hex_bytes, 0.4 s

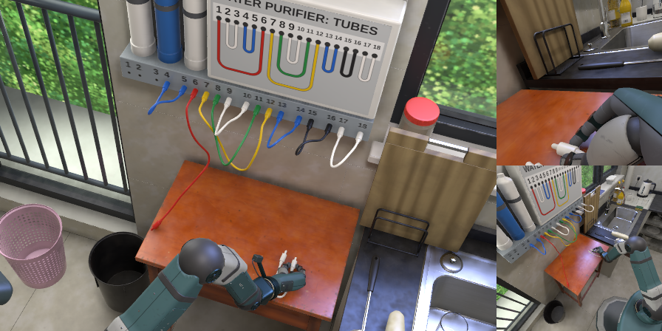R 203 1637 950, 12 58 81, 98 3 -17, 2, tips 15 34 124, 16 59 126, 7 44 68. Base. Camera 1649, 3 78 63, 100 -4 0

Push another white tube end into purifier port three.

7F37FC8017959F581DFEF8008008008008008008018027D8800800800
